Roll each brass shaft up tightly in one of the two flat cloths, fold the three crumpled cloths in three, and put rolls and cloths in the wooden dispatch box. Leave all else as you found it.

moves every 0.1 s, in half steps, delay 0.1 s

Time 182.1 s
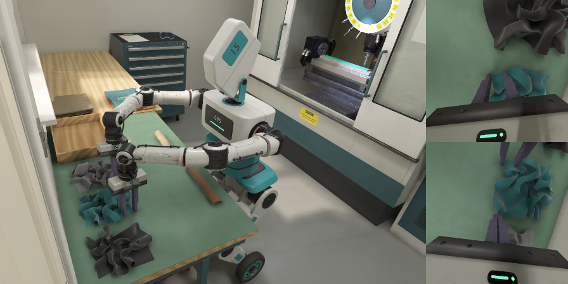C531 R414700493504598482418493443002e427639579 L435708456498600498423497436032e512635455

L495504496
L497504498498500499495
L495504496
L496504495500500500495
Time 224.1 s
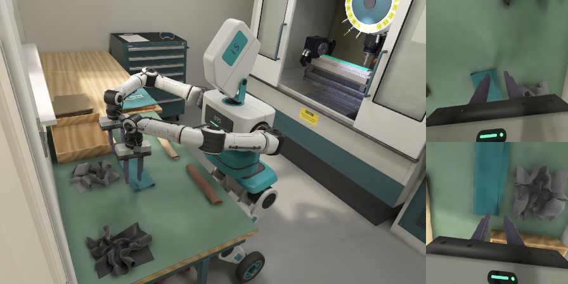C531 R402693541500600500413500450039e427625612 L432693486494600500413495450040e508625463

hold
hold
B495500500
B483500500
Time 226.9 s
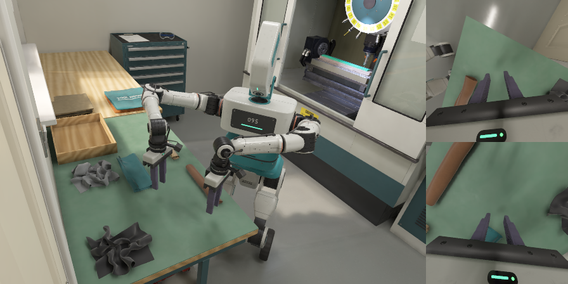C531 R462693479500600500457500410039e442625551 L518693451495600497458495409040e594625475

B500500580
B500500579
B500500578
B500500576
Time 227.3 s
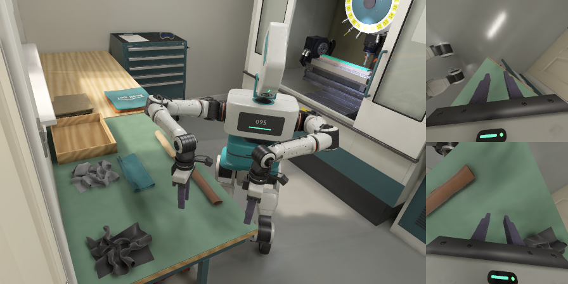C531 R490693455500600500481500402039e452625520 L551693442496600496482495402040e618625485

B500500573
B500500569
B500500564
B500500559
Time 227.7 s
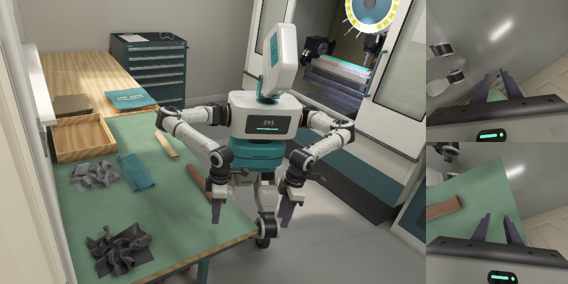C531 R520693440500600500504500400039e469625495 L583693441497600495505495400040e638625498

B500500554
L498500501 B500500549
B500500543
L498500499 B500500536
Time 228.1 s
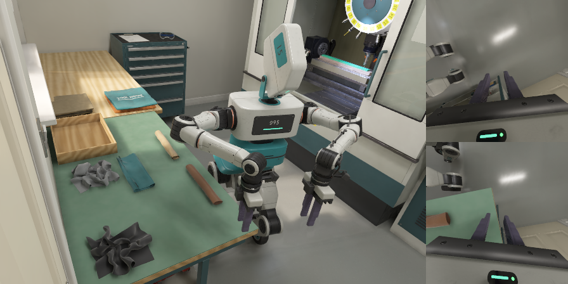C531 R544693434500600500521500402039e484625479 L606693446498600494522495403040e651625511

R498500499 B500500528
B500500521
B500500514
R497500501 L498500499 B500500507
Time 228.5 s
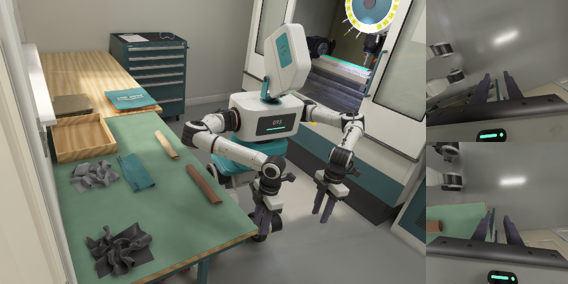C531 R557693432500600500530500405039e493625471 L617693450498600494531495405040e656625519

B505500501
B517500500
B532500500
B544500500
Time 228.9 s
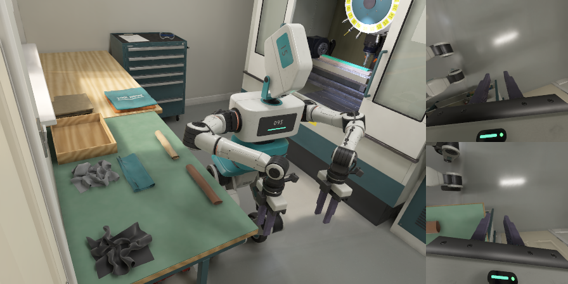C531 R560693429500600500531500405039e495625468 L620693448499600494532494405040e658625517

B553500500
B557500501
B555500501
B549500500
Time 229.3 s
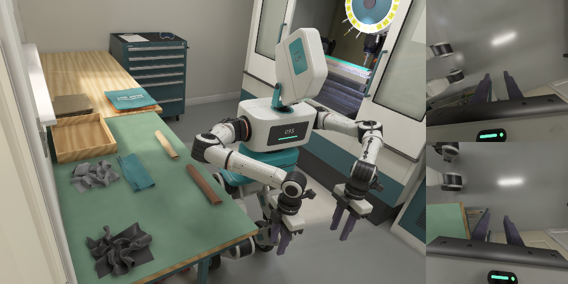C531 R569693409500600500531500405039e504625447 L629693427499600494532495405040e667625496

B540500500
B528500500
B513500500
B503500497
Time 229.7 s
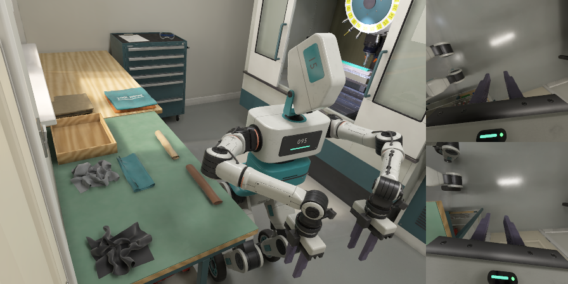C531 R577694391500600501531500405039e512625430 L637694410498600494532495405040e674625479

B500500492
B501500485
B503500477
R498500499 L498500499500502500500 B505500469
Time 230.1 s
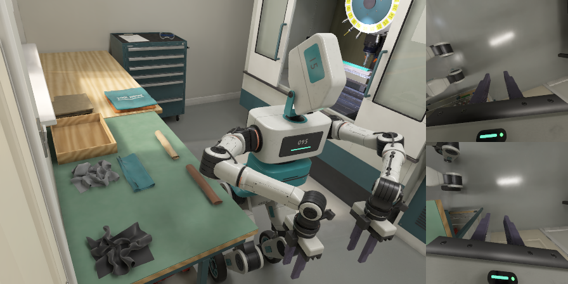C531 R574693391500600500529500404039e510625431 L634693408498600494529495405040e673625476

B506500462
B507500456
B507500450
R497500501 B508500445
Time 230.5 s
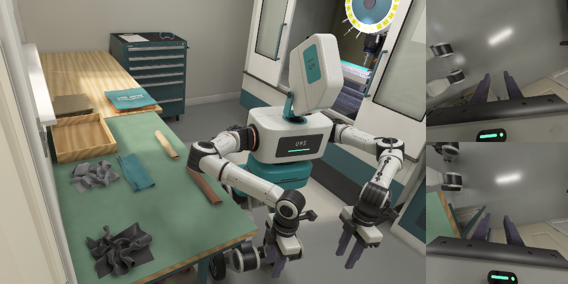C531 R558693391500600500518500402039e499625439 L620693401498600494518495402040e666625465

L498500499 B509499440
R500500500500502500500 B509499435
B510499430
B510500426
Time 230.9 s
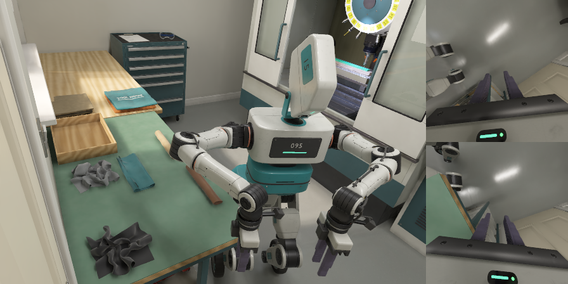C531 R532693396500600500499500400039e483625453 L595693394497600495499495400040e653625448

R498500500 B511500424
B511499422
B511499420
B511499419
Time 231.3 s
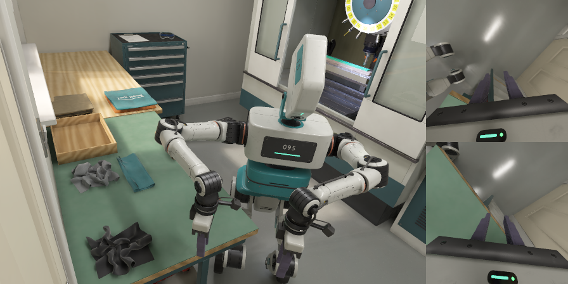C531 R502693408500600500475500403039e468625476 L563693391496600496475495403040e631625430

B511499419
B512499420
B511499421
B511499423
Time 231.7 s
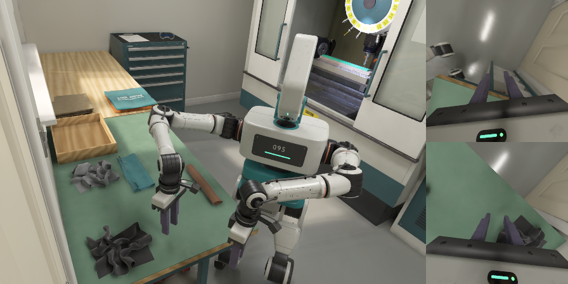C531 R474693429500600500451500413039e458625503 L528693398495600497452495412040e605625418

B510499425
B510500428
B510500432
B509500437
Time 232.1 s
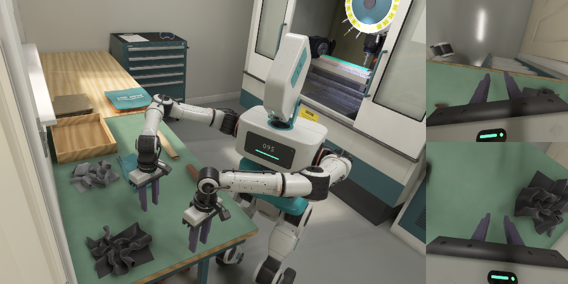C531 R454693454500600500432500426039e455625529 L499693411494600499433495426040e578625413

B508499442
R502500499 B507499447
B507500453
B506500460
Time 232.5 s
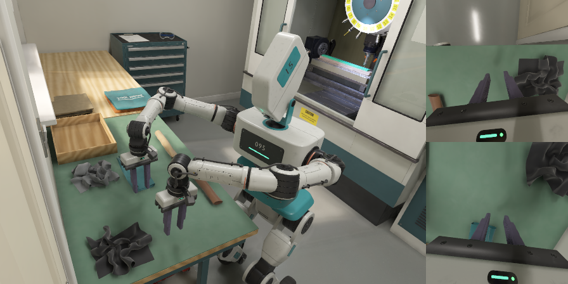C531 R442693476500600500420500440039e458625550 L479693426494600500420495440040e557625413

L501500499 B505500466
B504500473
B503500480
R501500498 L501500498 B501500487
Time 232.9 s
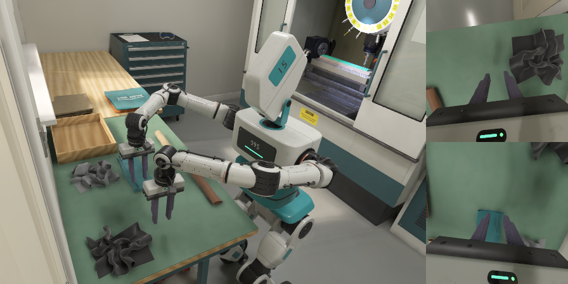C531 R437693490500600499414500449039e461625562 L468693436494600500414495449040e544625415

R500500497 L501500498 B501500495
B506500500
R501500498500498500500 B514500501
B517500500
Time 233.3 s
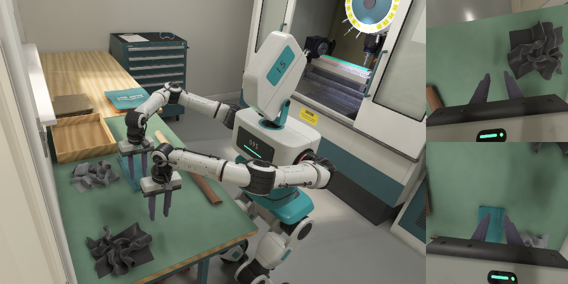C531 R436693493500600500413500451039e461625564 L466693438494600500413495451040e541625414

B511500499
hold
hold
hold
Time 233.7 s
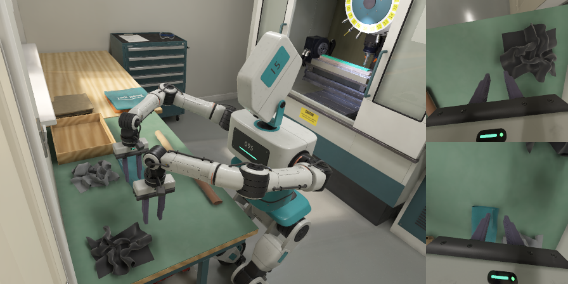C531 R432693490500600500413500451039e457625561 L461693435494600501413495451040e537625412

hold
hold
hold
R501500496500496500500 L502500491
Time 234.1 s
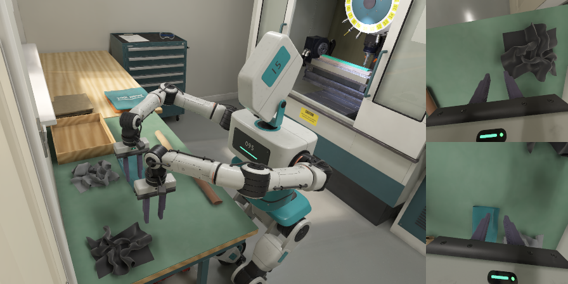C531 R432693490500600500413500451039e457625561 L462693435494600500413495451040e537625412

R502500491500492500503 L505500481500500500505
R505498484499486502500 L508502463
R508498476499480502500 L510504447500498497507
R509498472499476502500 L511506433
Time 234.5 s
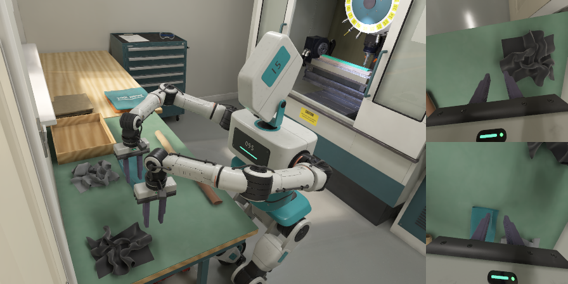C531 R433693487500600499418499443039e457625560 L463694429494600500413495451040e539625409

R510496470499472502504 L509508426500500497500
R511496468499470502500 L503514430498500496500
R509498469499472502500 L498520440e498508499
R507498470499472502500 L496528446e496514499
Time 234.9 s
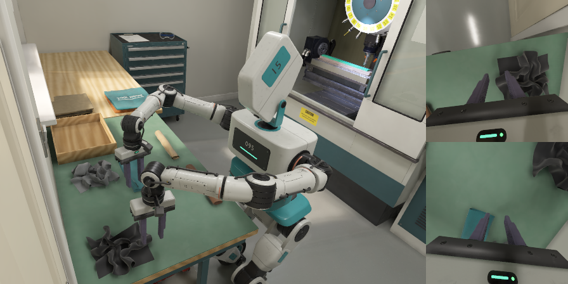C531 R435692480499600498432498427043e456625555 L464696414497600500413497450047e541628405

R509498472499470502500 L494532452498498499500e493520502
R509498472499470502500 L496536472e494522501
R508500473499472502500 L496532492497500500500
R507500475499472502500 L498530499
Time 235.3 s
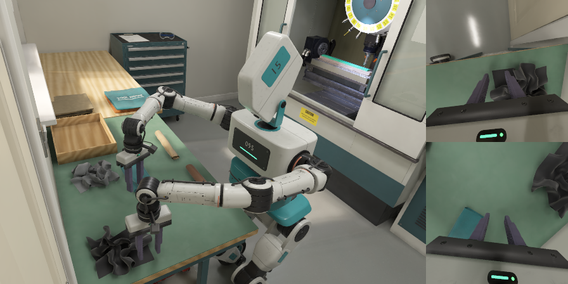C531 R437692474498600497450497413043e456625549 L463703405498600500414498450047e540632405

R505500476499470502500 L500522500
R507500478499470502500 L502516501
R507500478500472503500 L500510500
R507500478500472503500
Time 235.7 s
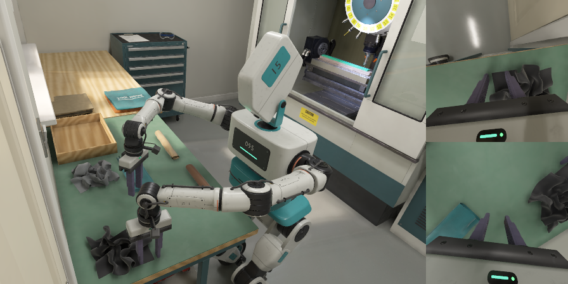C531 R438692469498600496471496404043e456626545 L463708406498600499413497450047e540635405

R506500479499470502500 L498502499500500500495
R504500478499470502500
R504500478499472502500 L498502499500500500490
R506502479500472503500
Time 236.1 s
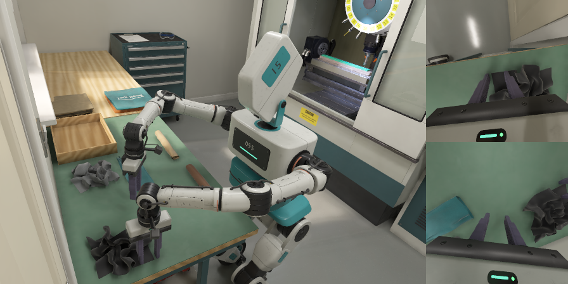C531 R440692464497600495494495400043e457626541 L463708405497600499414497450037e540635405

R506500479500470503500 L498502499500500500495
R505500481499470502500e503498487 L497502498
R505502481499472502500e504494485 L495502496500500500495
R505500481499472502500e503500487 L494504495
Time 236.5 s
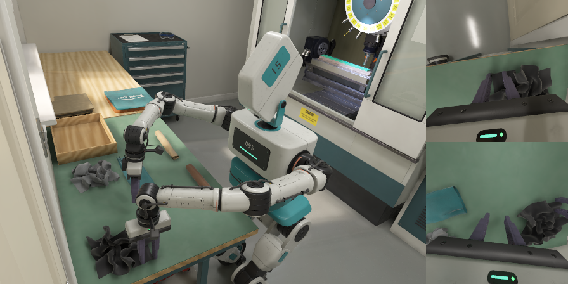C531 R441692459497600495517495402043e457627537 L462708405497600498414497450027e539635405

R503500482500470503500e503504487 L495502496499500502495
R503502482500470503500e503504487 L494502498
R503502482499472502500e501504488 L495502496500500500495
R502502484499472502500e501502488 L494504495499500502500
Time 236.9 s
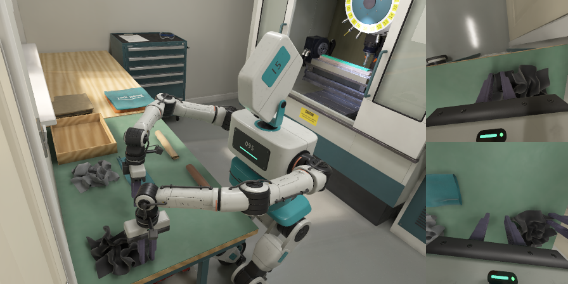C531 R442692455497600494539496408043e458627534 L461708404496600498413496450016e539636406

R504502485500470503500 L495504496499500502492
R504504485500470503500 L494504495499500502492
R501504488499472502500 L494504498499500502500
R500502490499476502500 L492504497499500502495
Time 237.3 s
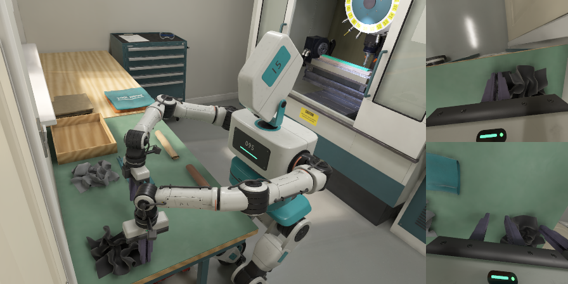C531 R443693452497600493559496419043e458628531 L460708404496600497413495450006e538636407

R500502490500478503500 L489504494
R500502493500484503500 L491504496
R501502496500490500500 L494504495
hold
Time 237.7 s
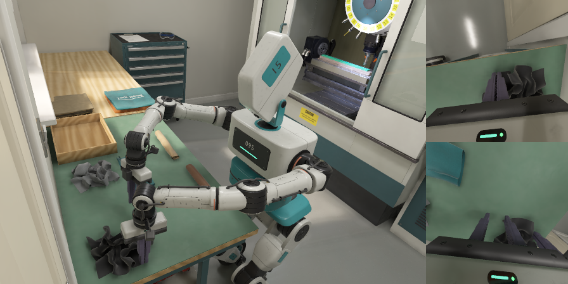C531 R443693450496600492570497429043e458628530 L459708403495600497413494450002e537636408

hold
hold
R498502496 L498502499500500503500
R499502492500498500500 L500498497
R502504484503496500500 L504494495503500502500
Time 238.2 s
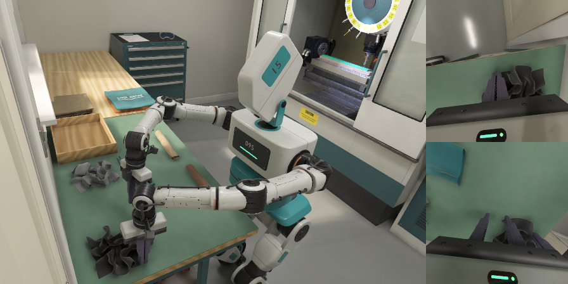C531 R443693450497600492571497429043e458629529 L459708403495600497413494450002e537636408

R504506478504496498497 L509488494504500501500
R505510471504494498500 L513484493506500502500
R505514471504494498496 L517482491508500503500
R505514474504494498500 L523482490508500503500
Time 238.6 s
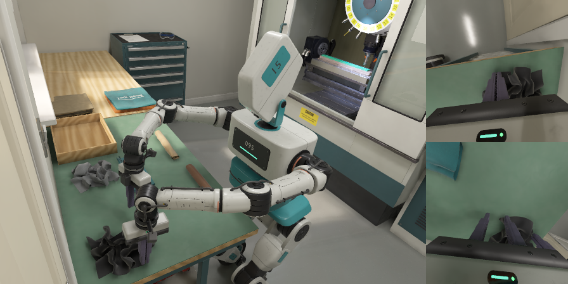C531 R443695445498600494573497432043e460630522 L461706401493600500414494450002e540635404

R504514475506496499500 L527482488508500503500
R504518478506496499500 L530484487508500503500
R503520482504496501500 L527488488509500502500
R503522490 L519492492
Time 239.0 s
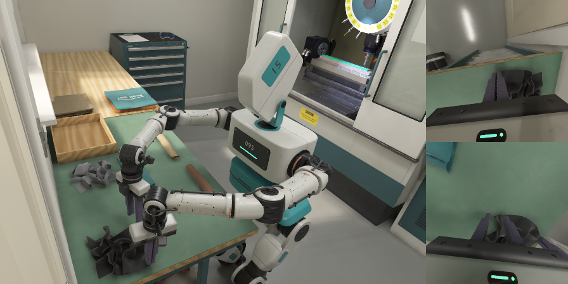C531 R445698440500600499576499435039e464632513 L466702399490599505414494450002e548633396

R502524494 L510496497
R498526499500500500500 L504498498500500500500
R498524499 L501500498
R500520500
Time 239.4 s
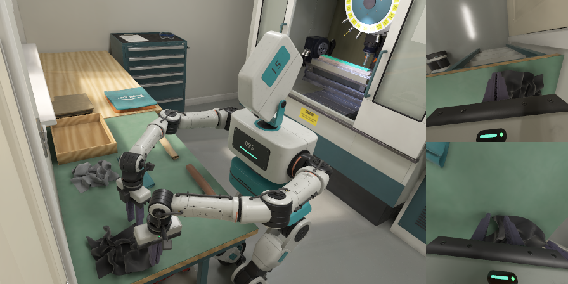C531 R445704438500600500576500436039e465635511 L469701398489599508414495450002e551633393

R502518501
R500514500
R498508499
hold
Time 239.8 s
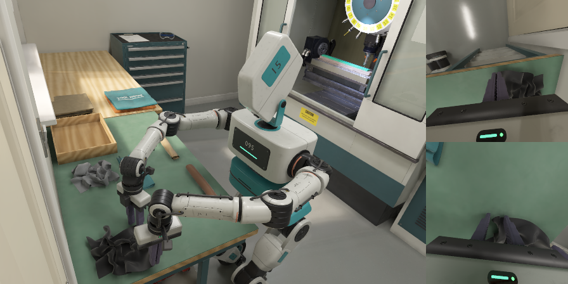C531 R445708438500600500576500436039e465637511 L469701398489599508414495450002e551633393

hold
R500500500500500500490
hold
hold
hold
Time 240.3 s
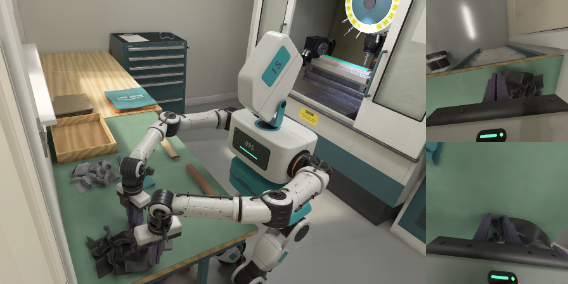C531 R445708438500600500577500436029e465637511 L469701398489599508414495450002e551633393

R500500500500500500492
hold
hold
hold
R500500500500500500492
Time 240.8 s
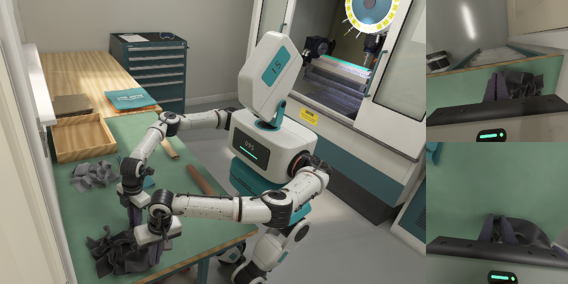C531 R445708438500600500577500436021e465637511 L469701398489599508414495450002e551633393

hold
R500500500500500500493
R500500500500500500493
R500500500500500500495
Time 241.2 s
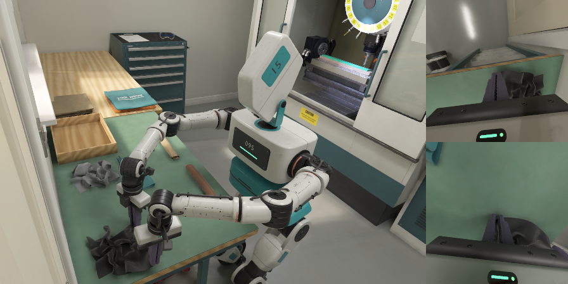C531 R445708438500600500577500436010e465637511 L469701398489599508414495450002e551633393

R500500500500500500495
R500500500500500500495
hold
hold
hold
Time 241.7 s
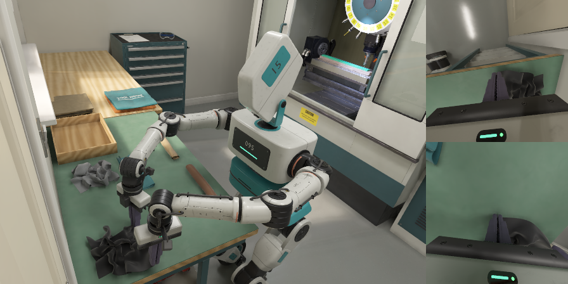C531 R445708438500600500577500436003e465637511 L469701398489599508414495450002e551633393

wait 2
R500496500500502500500 L500498500
R500490503500504500500 L502494501
R504480505497506500500 L503488502497500500500
R507472508496510502500 L505482504496500499500e506480502
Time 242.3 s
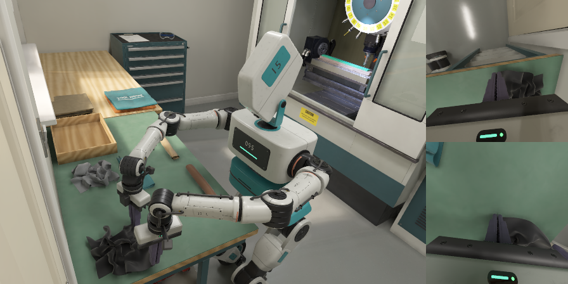C531 R445706439500600500575500434003e465637511 L469700398489599508414495450002e551633393

R508466509496510502500 L508478506496500499500
R509460512496510502500 L512472507496500499500
R515448517498512503500 L517462511496500499500
R520434523498512506500 L521450516493500500500
